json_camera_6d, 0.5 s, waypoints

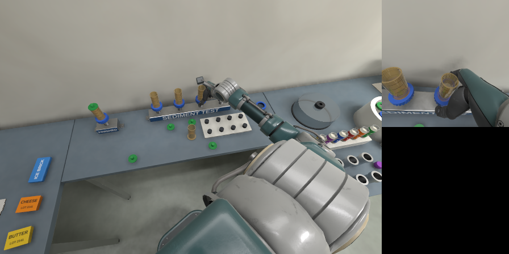R 50 -143 816, -42 44 79, 13 -84 53, 57, tips 15 10 125, 24 81 125, 6 82 126, -10 40 60, -22 41 53. Base. Head -38 58. Camera 710, 0 -53 -85
{"arm": {"position": [0.050, -0.143, 0.816], "rotation": [-0.897, -0.327, -0.297, 0.130, -0.839, 0.529], "gripper": 0.057, "thumb": [0.015, 0.010, 0.125], "index": [0.024, 0.081, 0.125], "middle": [0.006, 0.082, 0.126], "ring": [-0.010, 0.040, 0.060], "little": [-0.022, 0.041, 0.053]}, "base": [0.000, 0.000, 0.000], "head": [-0.669, 1.004]}

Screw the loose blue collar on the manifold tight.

{"arm": {"position": [0.049, -0.144, 0.817], "rotation": [-0.818, 0.094, -0.567, -0.420, -0.771, 0.479], "gripper": 0.055, "thumb": [0.015, 0.011, 0.125], "index": [0.024, 0.082, 0.125], "middle": [0.006, 0.082, 0.126], "ring": [-0.010, 0.041, 0.064], "little": [-0.021, 0.039, 0.059]}, "base": [0.000, 0.000, 0.000], "head": [-0.668, 1.004]}
